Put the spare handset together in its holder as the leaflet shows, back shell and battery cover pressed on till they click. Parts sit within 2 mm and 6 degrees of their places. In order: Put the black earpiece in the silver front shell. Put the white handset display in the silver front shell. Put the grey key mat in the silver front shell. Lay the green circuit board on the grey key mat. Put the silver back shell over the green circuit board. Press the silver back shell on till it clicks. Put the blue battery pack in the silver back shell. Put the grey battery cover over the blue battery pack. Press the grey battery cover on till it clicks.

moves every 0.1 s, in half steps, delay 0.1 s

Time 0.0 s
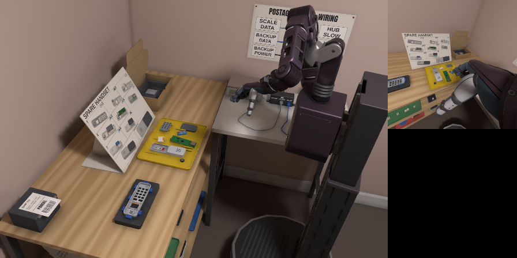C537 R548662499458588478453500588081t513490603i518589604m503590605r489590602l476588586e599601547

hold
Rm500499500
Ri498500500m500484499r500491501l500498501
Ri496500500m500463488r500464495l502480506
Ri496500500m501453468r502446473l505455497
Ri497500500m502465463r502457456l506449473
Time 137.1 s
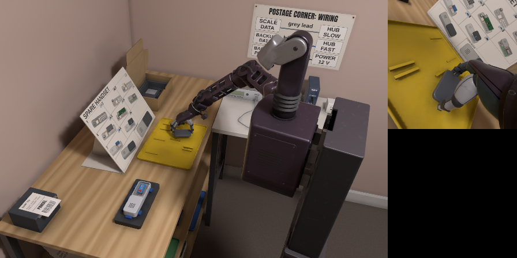C537 R495743562500600500401500487074t513498604i520584605m505585605r491535553l482533548e562655545

R485498456500476500500
R482498455500476500500
R483498457500476500500
R485498456500476500500
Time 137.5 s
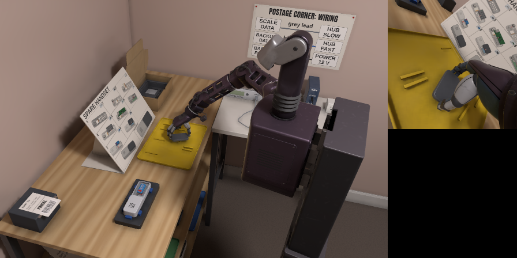C537 R492743555500600500404500473074t513498604i520584605m505585605r491535553l482533548e560655545

R485498456500476500500
R485498456500476500500
R485498458500476500500
R486500460500478500500
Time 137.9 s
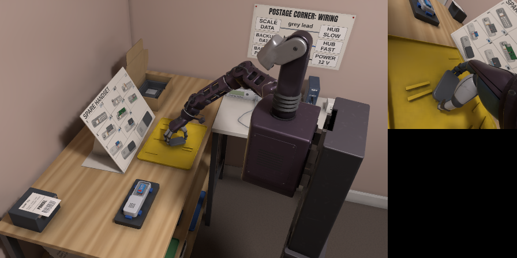C537 R489742547500600500409500458074t513498604i520584605m505585605r491535553l482533548e557655544

R486500462500478500500
R486498462500480500500
R487498464500480500500
R487498466500482500500t499504501
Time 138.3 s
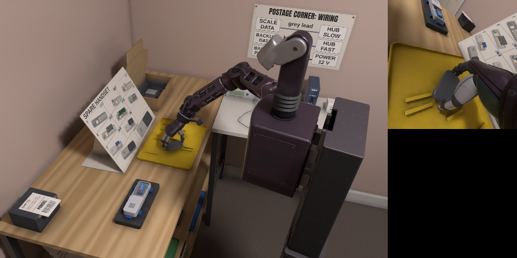C537 R486743539500600500417500444074t513498604i520584605m505585605r491535553l482533548e553656543

R490498468500482500500
R490498469500484500500
R491498473500486502500
R492498475500486502500
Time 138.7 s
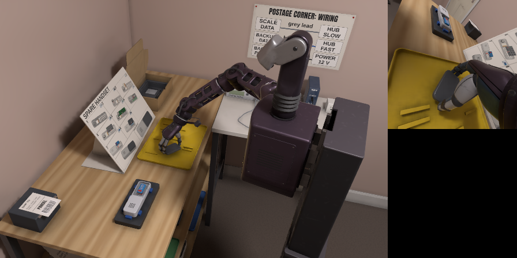C537 R484743535500600500423500437074t512497604i520584605m505585605r491535553l482533548e550656542

R492498477500488500500
R493498481500490500500
R496500484500492500500
R497500488500494500500
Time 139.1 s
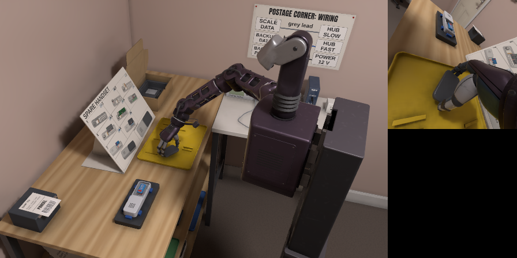C537 R483743531499600500428500431074t512497604i520584605m505585605r491535553l482533548e548657541

R498502490500496500500
R499506494
R501512496500498500500
R501516498
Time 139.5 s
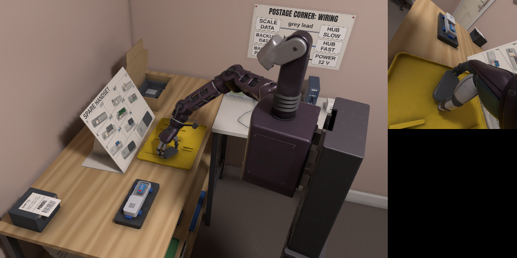C537 R482744530500600500429500430074t512497604i520584605m505585605r491535553l482533548e547658540

R500514498
R500512498
hold
R501502498
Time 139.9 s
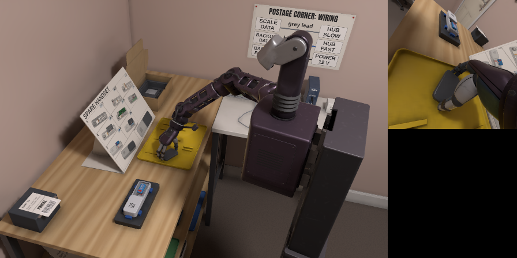C537 R482747530500600500429500429074t512497604i520584605m505585605r491535553l482533548e547660539

R501500498
hold
hold
hold
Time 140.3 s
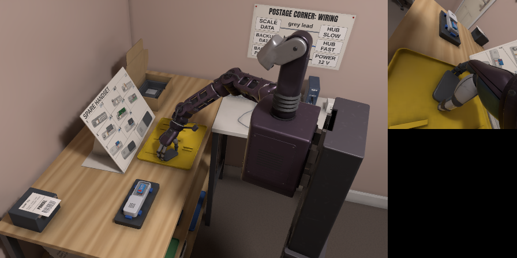C537 R482747530499600500429500429074t512497604i520584605m505585605r491535553l482533548e547660539

hold
R501500498
Rt501505500
hold
hold
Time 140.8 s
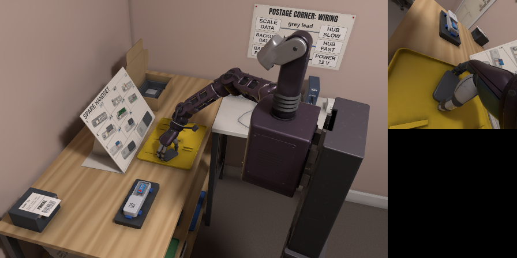C537 R482747530499600500429500429074t512497604i520584605m505585605r491535553l482533548e547660539

hold
Rt501503501
Rt500501500i500499500m500499500
Rt500499500i500501500m500501500
Rt500497500i500504500m500504500
Rt500495500i500503500m500505500
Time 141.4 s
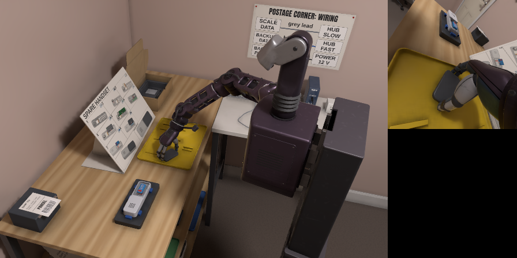C537 R482747530500600500429500429078t512496604i520586605m505586605r491535553l482533548e547660539

Rt500493499i500503499r500500501l500500501
Rt500496499i500501500m500501500r500500502
hold
Rm500499500l500500501
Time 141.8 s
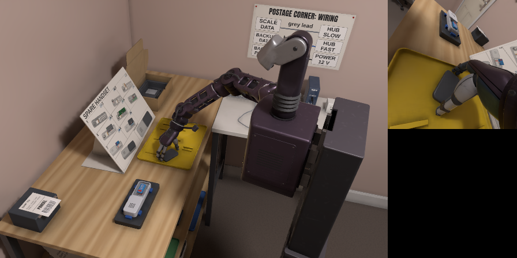C537 R482747530499600500429500429081t512490603i520589604m505589605r491534554l482533549e547660539

hold
R501498498r500499501
R501494498t500501500l501500501
R501488498
R501476498
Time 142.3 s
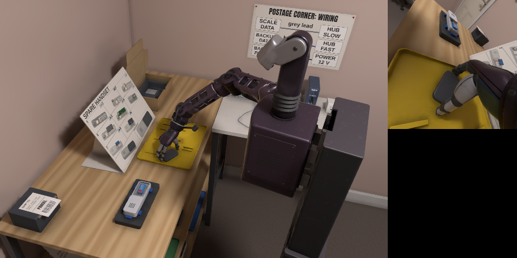C537 R482746530499600500429500429081t512491603i520589604m505589605r491534555l482533550e547660540

R501466498
R500458498
R500456498
R501464498
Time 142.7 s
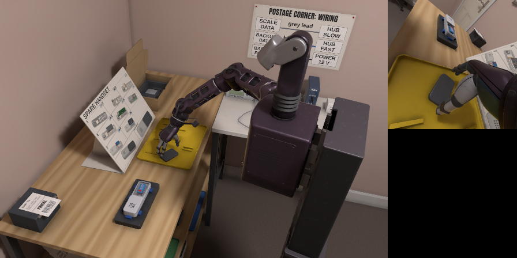C537 R482738530499600500429500429081t512491603i520589604m505589605r491534556l482533550e548654541

R501474498
hold
R500494498
hold
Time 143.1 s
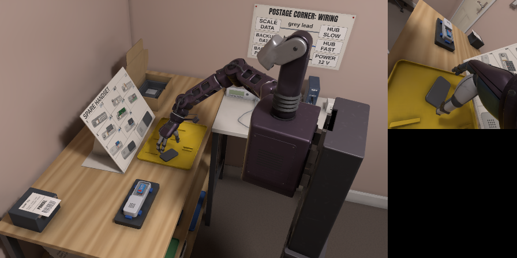C537 R482736530499600500429500429081t512491603i520589604m505589605r491534556l482533550e549652542

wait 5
Rm500499500
Rt500499500i497500500m499487500
Ri495500500m499461487
Ri494500499m499454471
Ri495500499m501466461
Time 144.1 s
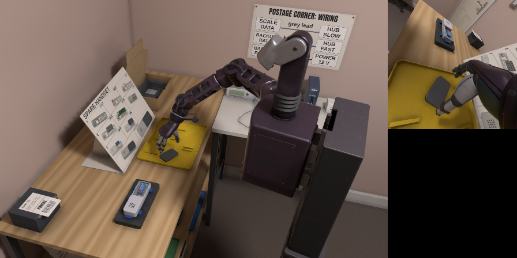C537 R482736530499600500429500429068t512490603i516588604m504551592r491534556l482533550e549652542

Ri498501499m500485471
Ri499501500m501496486
Rm500499495
hold
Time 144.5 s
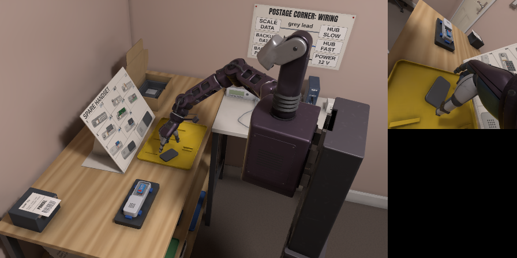C537 R482736530499600500429500429061t512490603i513590604m505537564r491534556l482533550e549652542

Rt500505501i499493501m500500499
R501490498503504503500t501511499i500488497
R501482498506506509500t501514493i500488494
R503484497510512516500t501512495i500492497
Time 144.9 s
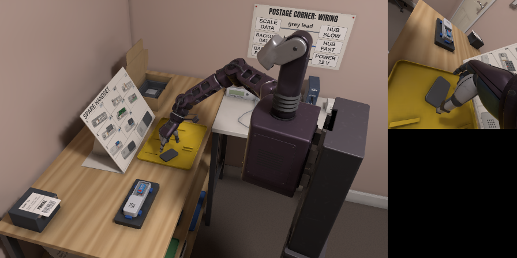C537 R482735530498600501428500430047t513498604i513579603m505537563r491534556l482533550e551650543

R505490497512518522500t500502500i500499501m500500498r500500498l500500499
R505496495513524526500t499500499i500497495m500500499r501500500l500501500
R503498495511526526500t499501496i500499497l500501500
R503502495508530525500t500502497i500501500r500501500l500500499
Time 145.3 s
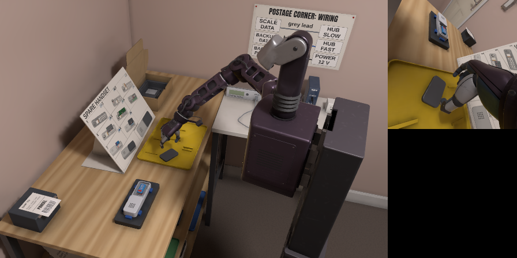C537 R482733530483598511419492441037t513505599i513573598m505537562r492534555l482533550e556647545

R503502495503532522500t500500497i500501498m500500501r499500500l500499500
R503504495501534518500t500500501i500498499
R501504498498536515500m500500499r500500499l500500499
R501504498495536512500t500500499i500501500m501500500r500500501l500500501e513518501
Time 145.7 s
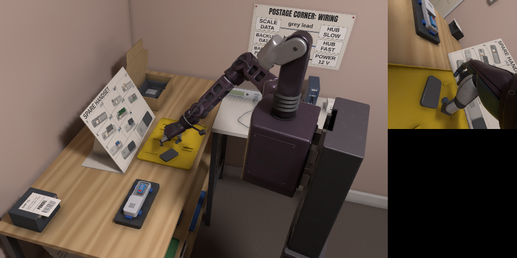C537 R482734530473595517410482461037t513505598i513573597m505537562r491534555l482533550e557647545

R501504498492536510500t500501499i500499500m500500499r500500499l501500500
R504504499492536508500m500500499l501500499e521530501
R501502498490536509500t500500498i500499498m500500501r500500501l501500500
R501502498490538509500t500501500i500499500m500500501r500501500e514528498
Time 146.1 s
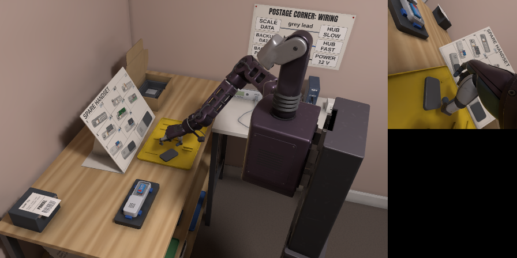C537 R483735530472594518405475482036t513506596i513572597m505537561r491534554l482533549e560652545

R500502498490538509500m500500499r500501499l500500499e512530497
R500504498489536507500t499500500i500500499m500499500r500500501l500500501
R500504498489536507500t500501500i500499499m500500499r500500499l500500499
R500502498489536505500i500500499m500500499
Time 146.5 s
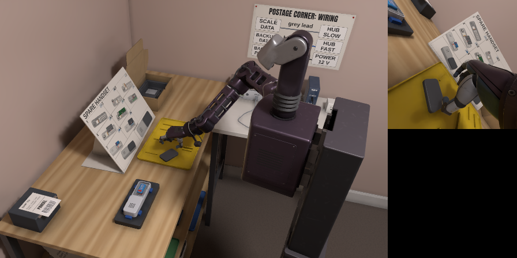C537 R483736530472594518405469511034t512507596i513571596m505536561r492534555l482533550e561657545

R500502498489538505500m500500498r500500498
R500502498488538503500l500501499
R499504496488536501500m500500499r500500499
R500504498485534498500t500500499
